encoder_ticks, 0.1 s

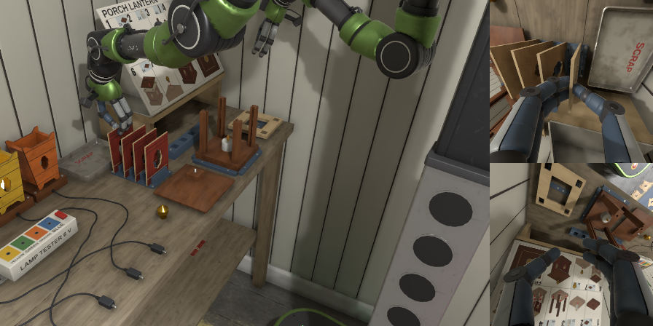R joints 11 -5 120 -13 -72 -133, 512 -289 286, 27 22 -94, -62 78 0, 33, tips 0 -25 145, 12 25 147, -12 24 146. L joints -8 35 41 -2 -46 -160, 676 109 127, -17 -16 -97, 97 12 -19, 0, tips 0 9 145, 12 -7 146, -12 -7 147. Torso joints 843. Base. Camera -115 742 668, 44 -71 -55, -83 -56 6
2170,1988,3413,1900,1223,537,33,0,-25,145,12,25,147,-12,24,146,1952,2447,2510,2027,1528,224,0,0,9,145,12,-7,146,-12,-7,147,843,0,0,2048

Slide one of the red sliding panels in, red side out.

2170,1988,3413,1900,1223,537,33,0,-26,145,12,26,146,-12,25,146,1952,2423,2602,2029,1460,222,0,0,-6,137,12,3,142,-12,7,141,843,0,0,2048
